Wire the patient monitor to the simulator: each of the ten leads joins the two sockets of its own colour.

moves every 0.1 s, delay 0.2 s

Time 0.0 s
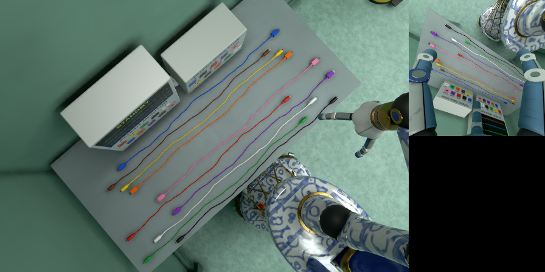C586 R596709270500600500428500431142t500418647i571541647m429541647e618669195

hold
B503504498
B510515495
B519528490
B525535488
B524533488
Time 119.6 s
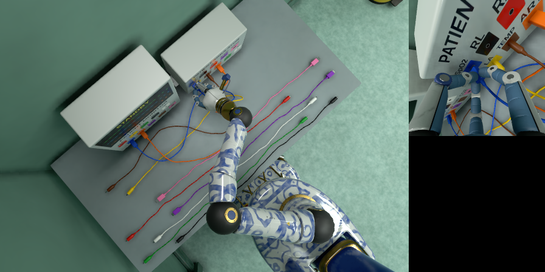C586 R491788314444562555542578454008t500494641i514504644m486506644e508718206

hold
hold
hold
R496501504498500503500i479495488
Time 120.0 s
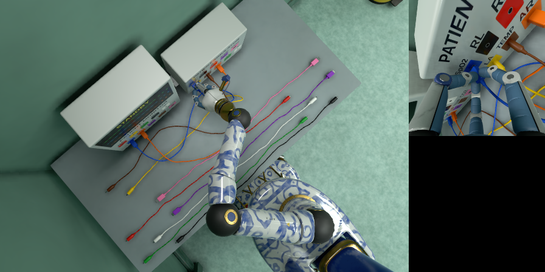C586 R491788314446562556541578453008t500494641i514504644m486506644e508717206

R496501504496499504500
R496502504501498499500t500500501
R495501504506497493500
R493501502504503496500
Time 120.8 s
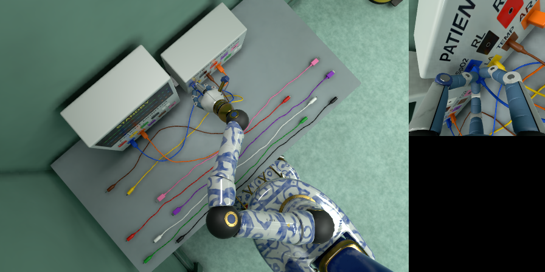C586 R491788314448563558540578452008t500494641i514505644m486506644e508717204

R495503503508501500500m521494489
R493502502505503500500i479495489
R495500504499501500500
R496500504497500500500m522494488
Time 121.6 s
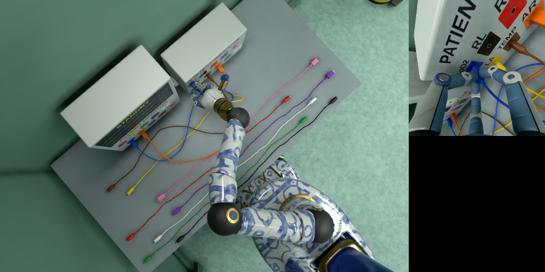C586 R490788315446563556542578453008t500493641i514505644m486505644e509716206

R496501503
R496500504m522495488
R497500503
R498500501i485495493m516494492
R499499501i494498498m506498498
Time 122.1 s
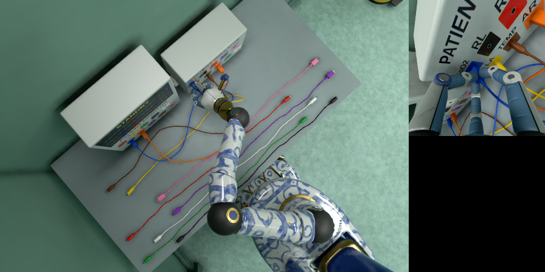C586 R490788315446563556542578453008t500494641i514505644m486505644e509716207

R499498500i500501500m500501500
R500497500t500499500i501501500m499501500
R501498498t500497500i501501499m499501499
R504498495i501500499m498501499
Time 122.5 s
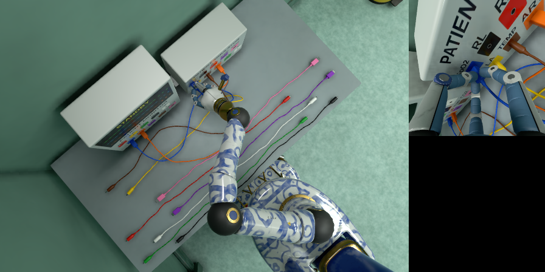C586 R490788315446563556542578453010t500493641i515506645m485506645e509715206

R507497491t500497500i501501499
R512494484e501494487
R514492476500499501500t500495502i501501501m500501501e503490482
R507489464500496500500t500492504i501502502m499502502e506484473
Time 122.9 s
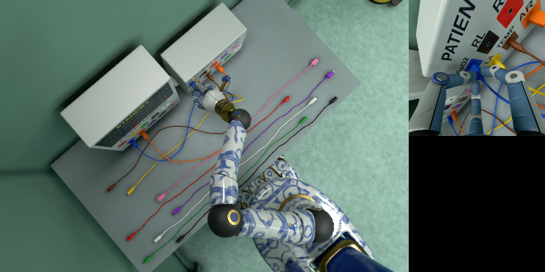C586 R491787313446562556542578453014t500491641i517507644m483507644e510714205

R496487456500493500500t500491505i501503502m499503502e509481465
R483489453500491500500t500496503i499502501m501501501e509484463
R475493454500488500500t500504499i492497497m508496497e508489466
R471497455500486500500t500498501i500500501m500500501e507493471
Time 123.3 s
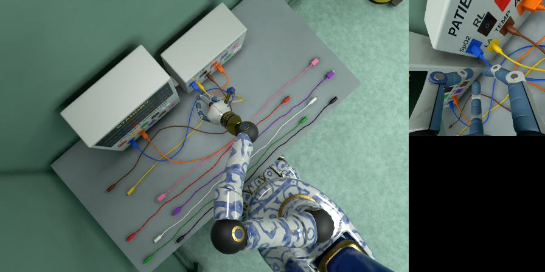C586 R494782299443562554543579456023t500483645i518509646m482509646e512708194

R470500454500485500500t500497501m499501501e507495474
R470501454500485500500i504502502e507496476
R471501455500485501500e507498478
R471501456500485501500e507499479
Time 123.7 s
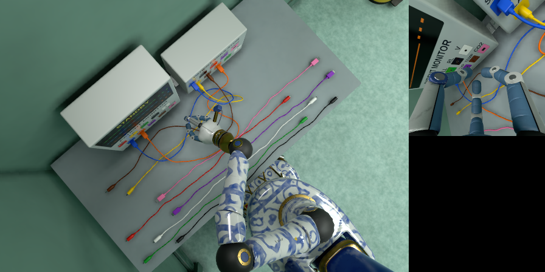C586 R483781279434562543551579465021t500481646i516509646m484509646e515705180

R470501456500485500500e507499480
R470501456500485500500e506499482
R469501457500484501500e504500486
R469503464500483501500e499504496
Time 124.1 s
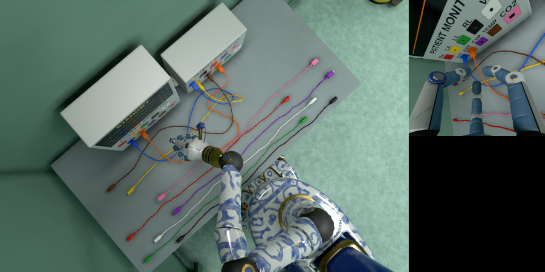C586 R470781260426561528557579477025t500480647i518510647m483510646e518704171

R468505473500482501500e493508506
R468505482499481501500e488510515
R468506487499480501500e485512520
R468506489500480500500e485514522
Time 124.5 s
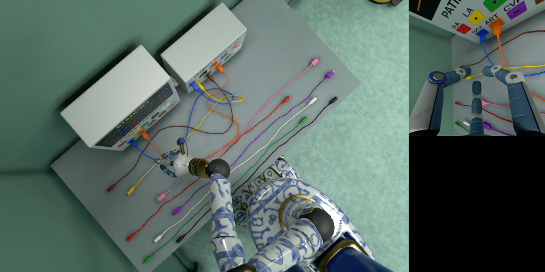C586 R456782244421561510560580491025t500480647i518510647m483510646e518706168

R469506489500481501500e485516522
R469505489500481501500e486517522
R469506489500481501500e486518524
R468507490500481501500e487519525
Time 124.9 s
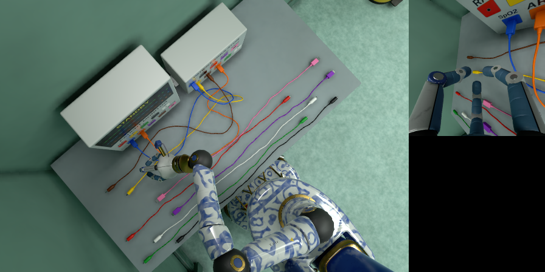C586 R442785238421560487560580508025t500480647i518510647m483510647e512711176

R468506490500481501500e487522526
R467507489500481501500e488525527
R467510488500482501500e489526529
R466520488500485501500e489532528
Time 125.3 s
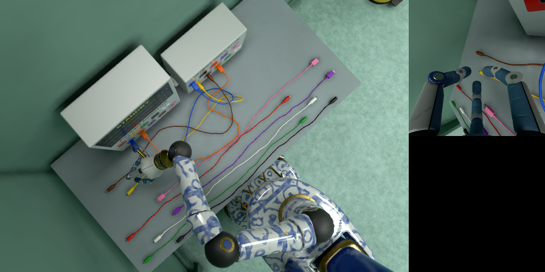C586 R429787232427560466554580524025t500480647i518510647m483510647e507719186

R466530487500488501500e490538526
R471533488500493501500e492536521
R478529491499496501500e496531515
R484521494
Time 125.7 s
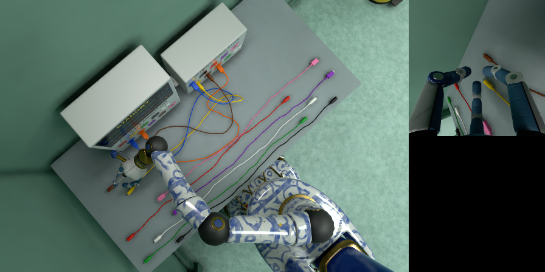C586 R415795226437559450547581536025t500480647i518510647m483510647e502733197

R489516497500499501500
R494508499
hold
hold
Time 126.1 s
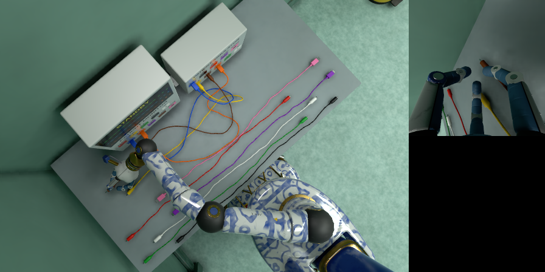C586 R407805223439559447545581538025t500480647i518510647m483510647e501743202

R500500500
hold
R498503499500501500500
R495506498
R492509496500502500500
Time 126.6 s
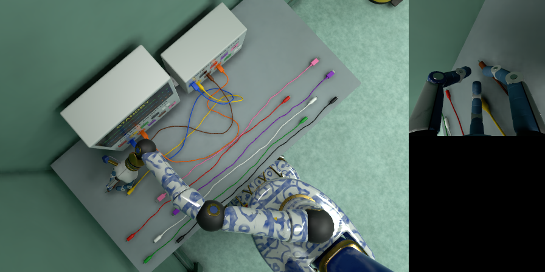C586 R406806223439558447544581538025t500480647i518510647m483510647e501744203

R491511496
R493511496
R496510498
R498508498
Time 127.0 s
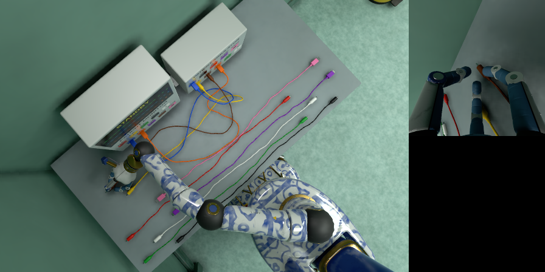C586 R404809222438558448545581537025t500480647i518510647m483510647e501747203

R498506499t500503500i498499500m502499500
R499506500t500505500i496498500m504498500
R500507500t500505500i496498500m504498500
R500507500t500505500i496499500m504499500
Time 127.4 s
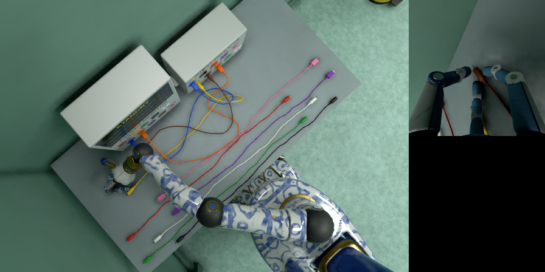C586 R402813221438558448545581537024t500480647i518509646m483509646e501749204

R500506500t500505500i496501501m504500501
R500505500t500501500i499504501m501503501
R500505499t500502499i496502499m505502499
R500506499t500505497i492500496m508500496
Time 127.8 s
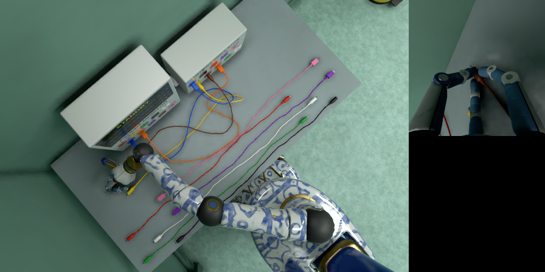C586 R402814221437558448545581537011t500487647i514503646m487503646e501750205

Rt500507496i489499495m510499495
R500501500i490500496
R500497500
R501493500
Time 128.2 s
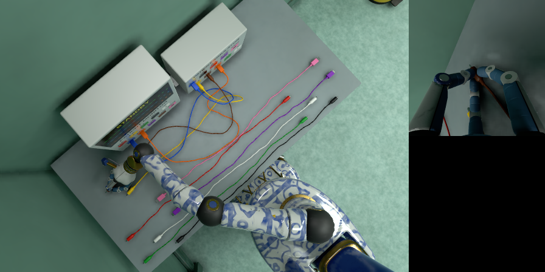C586 R402815221437558448545581537009t500488646i513501645m488502645e501751205

R501489500t500503499
R500487500i490498495m510498495e499494494
R500488500
R500493499
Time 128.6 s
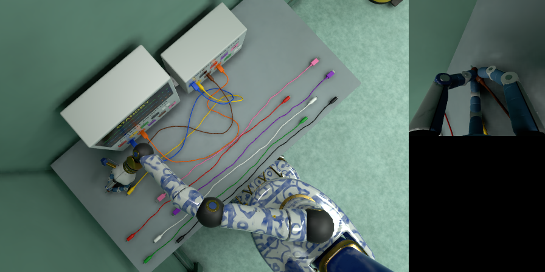C586 R402812221438558448545581537007t500491644i512503645m488503645e501749204

hold
Rt500501499
hold
hold
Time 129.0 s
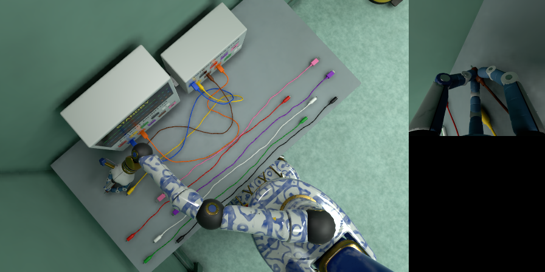C586 R402809221438558448545581537007t500491645i512503645m488503645e500747203

R503499498
R505498495t500501500
Ri491499496m510499496
R500500499501499500500
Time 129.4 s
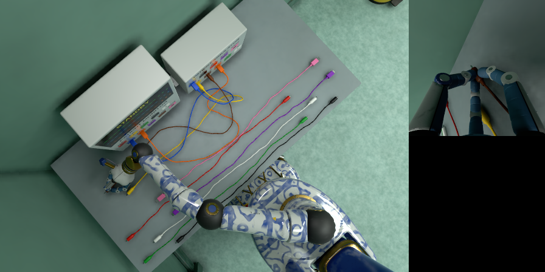C586 R402809221437558448545581537007t500490644i512503645m488503645e500747202

R497506503
R496513505500499500500t500500499i490498496
R497514503
R499511502t500499500i492499497m507498497
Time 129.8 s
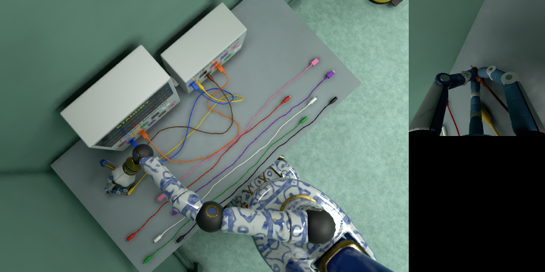C586 R403810220438559448545581538008t500491645i513504645m488504645e500747202

R500506500t500500501i497500499m503499499
Ri501500500m500501500
Rt500499500i501501500m499501500
Rt500498500i502502500m499502500
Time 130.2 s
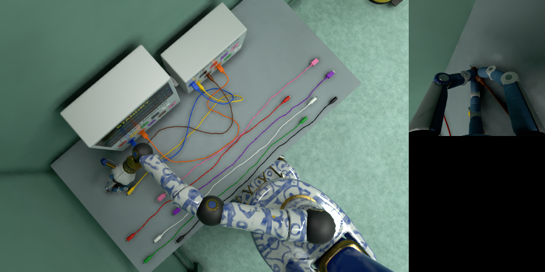C586 R402814221438559448545581538008t500490644i513503645m487503645e501751205

Rt500497500i502502500m498503500
Rt500492500i505505500m495505500
Rt500492501i507508501m493508501
Rt500493501i508510502m492510502
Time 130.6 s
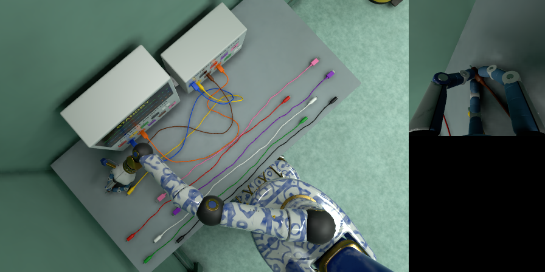C586 R402814221438558448545581538011t500488645i514503645m486503645e501751205

Ri508510503m493510503
R500501501t500499501i502507503m497507503
R500497501t500502500i498503501m502503501
R501492501t500506498i493500498m506500498
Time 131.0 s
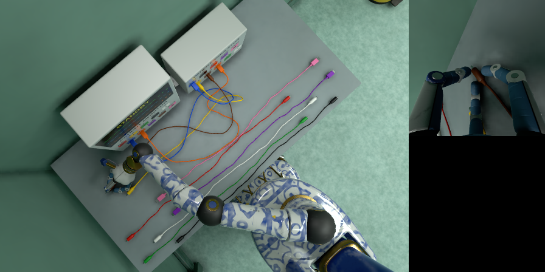C586 R402814221438558448544581538024t500479646i519507644m482507644e501751205

R504485502t500507498i491497497m509497497
R506481505t500506498m508496497
R510484508500501500500t500495502i504502503m496502503e499488493
R512491510
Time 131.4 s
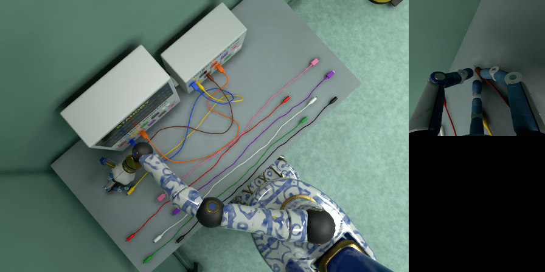C586 R403809222438559448545581538013t500485644i512507643m488507643e501748204

R511496508t500494502m493504503
R508499507
hold
R501499501
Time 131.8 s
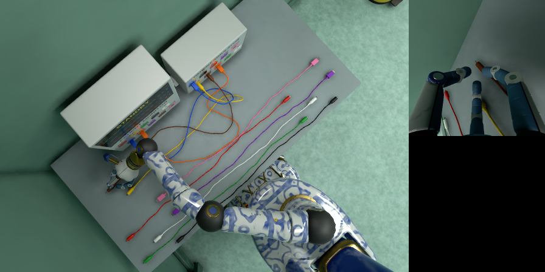C586 R407806225437559448545581537024t500480646i517510646m483510646e501743202

R501499500500501500500
hold
hold
R496503497500501500500
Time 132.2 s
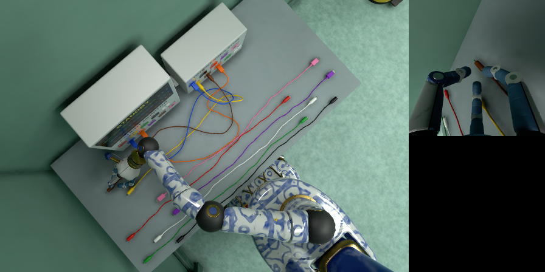C586 R408806226437559449545581537025t500480646i517510647m482510646e501743202

R492506493500502500500
R489508490500503500500
R488509489500504500500
R490511491
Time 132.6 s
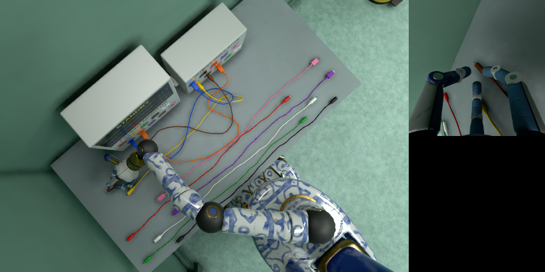C586 R406808224436559450546581536025t500480646i517510647m482510646e500743201

R494512494
R497510498500501500500
R498507499t500503500i498499500m502499500
R499506499t500505500i496498500m507496500
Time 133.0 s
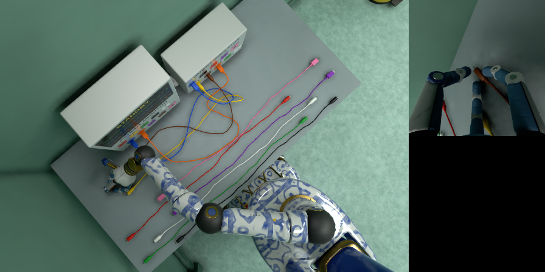C586 R402812221435559452547581535025t500480646i517510647m482510646e500746200

R499508500i496499500m504499500e500508500
R500508500t500505500i496500500m504500500e500507499
R500507500t500505500i500503501m500503501e500506501
R500506499t500501500i499504501m501504501
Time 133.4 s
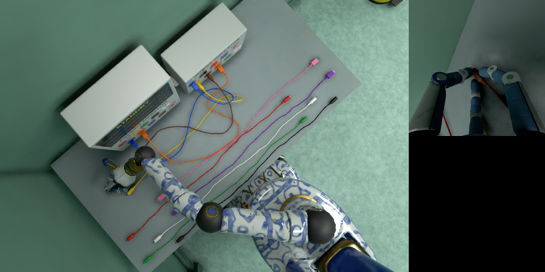C586 R402814221434558452547581534015t500484646i514505646m486505646e500748201

R500506499t500502498i495503499m505503499
Rt500505497i491501497m509501497
R499506499t500507496i489501496m511501496
R499502499
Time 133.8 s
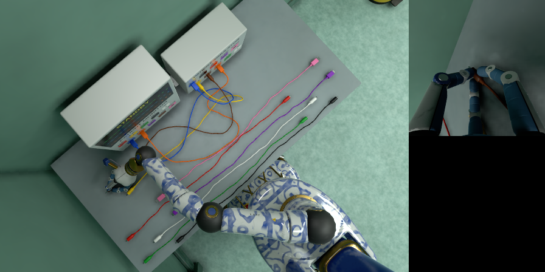C586 R402815221434558452547581534011t500486646i513501645m487501645e500749200

R499498499
R500494500
R500490500t500503499i490499496m510499496
R500488500t500501500i490497495m510497495
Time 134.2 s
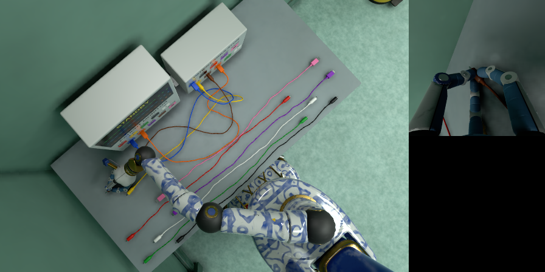C586 R402814221435559453548581534008t500490644i512503645m488503645e500749200

R500488500i489497495m511497495
R500492500
hold
hold
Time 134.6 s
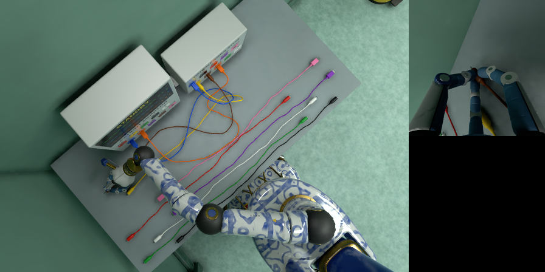C586 R402810221434559452548581534007t500491644i512503645m488503645e500746200

R502495498t500500499
R505489496500501500500t500499500
R507479492500502500500e501482479
R510472491500503500500m511498494e502477474
